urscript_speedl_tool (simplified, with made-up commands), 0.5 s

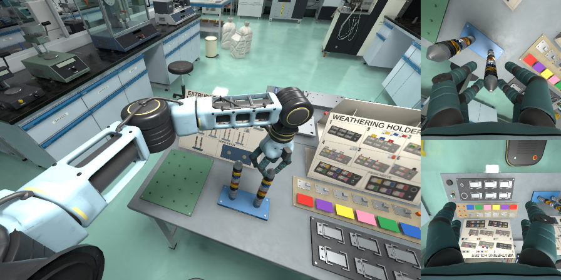R 501 252 72, 0 100 0, -95 0 32, 112, tips 19 -66 131, 19 66 131, -19 66 131, -19 -66 131. L 177 441 311, 0 100 0, 96 0 28, 45, tips 19 31 131, 19 -31 131, -19 -19 133, -19 19 133. Base. Head 19 46. Camera 684, 0 72 70, 100 0 0

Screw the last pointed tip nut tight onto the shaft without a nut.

right: speedl(in_tool([0.000, 0.000, 0.000, 0.00, 0.00, 0.00]), a=5)
right: rq_move(0)
right: set_thumb([0.000, 0.000, 0.000])
right: set_index([0.000, 0.000, 0.000])
right: set_middle([0.000, 0.000, 0.000])
right: set_ring([0.000, 0.000, 0.000])
left: speedl(in_tool([-0.003, -0.014, -0.001, 0.00, 0.00, -0.78]), a=5)
left: rq_move(134)
left: set_thumb([0.000, 0.008, 0.000])
left: set_index([0.000, -0.009, 0.000])
left: set_middle([0.000, -0.036, 0.009])
left: set_ring([0.000, 0.036, 0.009])
set_base([0.000, 0.000, 0.000])
set_head([0.00, 0.00])
